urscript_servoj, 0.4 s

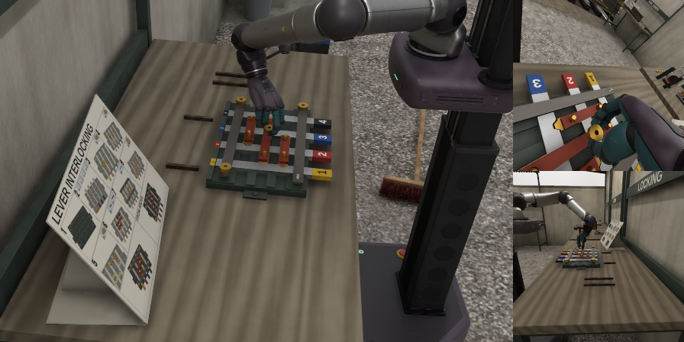R joints -39 81 -62 94 -94 -98 6, 456 67 87, 1 0 -100, -53 85 -1, 21, tips 15 28 124, 24 63 125, 6 65 125, -10 43 56, -22 42 51. Torso joints 844. Base. Camera 512 1410 951, -2 -80 -60, -100 -2 5
servoj([-0.6763, 1.4154, -1.0783, 1.6352, -1.6330, -1.7075, 0.1065])
rq_move(200)
set_thumb([0.015, 0.028, 0.124])
set_index([0.024, 0.063, 0.125])
set_middle([0.006, 0.065, 0.125])
set_ring([-0.010, 0.043, 0.056])
set_little([-0.022, 0.042, 0.051])
set_torso([0.844])
set_base([0.000, 0.000, 0.0000])

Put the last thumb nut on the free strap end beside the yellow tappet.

servoj([-0.8990, 1.4362, -1.0804, 1.5069, -1.9883, -1.6942, -0.3502])
rq_move(239)
set_thumb([0.018, 0.051, 0.116])
set_index([0.022, 0.052, 0.122])
set_middle([0.006, 0.055, 0.121])
set_little([-0.021, 0.041, 0.052])
set_base([0.000, 0.000, 0.0002])
